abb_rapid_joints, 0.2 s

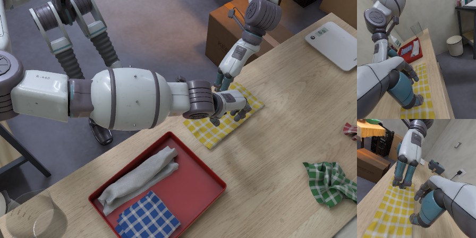R joints 125 17 -110 85 115 -35 -25, 747 180 934, 1 6 -100, 17 98 6, 44, tips 21 26 153, 30 90 155, 6 90 154. L joints 125 70 -108 111 113 -44 -41, 647 266 934, 3 -5 -100, -35 93 -6, 44, tips 22 -26 153, 30 -90 154, 6 -90 154. Torso joints 430. Base. Camera 1067 -233 1790, -41 29 -87, 58 81 0
T_ROB_R: MoveAbsJ [124.8,17.2,-109.9,85.3,114.9,-34.7,-25.1], vmax, fine, tool0;
T_ROB_R: g_MoveTo 43.8;
T_ROB_R: Set_thumb [21.2,26.0,153.3];
T_ROB_R: Set_index [29.9,90.3,154.5];
T_ROB_R: Set_middle [5.6,90.0,154.3];
T_ROB_L: MoveAbsJ [124.6,69.9,-108.2,111.2,113.1,-43.9,-41.3], vmax, fine, tool0;
T_ROB_L: g_MoveTo 44.3;
T_ROB_L: Set_thumb [21.7,-25.6,152.8];
T_ROB_L: Set_index [29.6,-90.3,154.4];
T_ROB_L: Set_middle [5.7,-90.3,154.5];
Set_torso [429.5];
Set_base [0.0,0.0,0.0];

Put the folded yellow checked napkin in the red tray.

T_ROB_R: MoveAbsJ [121.9,13.4,-106.5,79.3,119.0,-41.3,-35.4], vmax, fine, tool0;
T_ROB_R: g_MoveTo 43.9;
T_ROB_R: Set_thumb [21.3,25.8,153.3];
T_ROB_L: MoveAbsJ [123.9,65.6,-107.6,108.5,116.6,-47.8,-48.2], vmax, fine, tool0;
T_ROB_L: g_MoveTo 44.5;
T_ROB_L: Set_thumb [21.8,-25.4,152.8];
T_ROB_L: Set_middle [5.8,-90.4,154.4];
Set_base [0.0,-0.1,0.0];
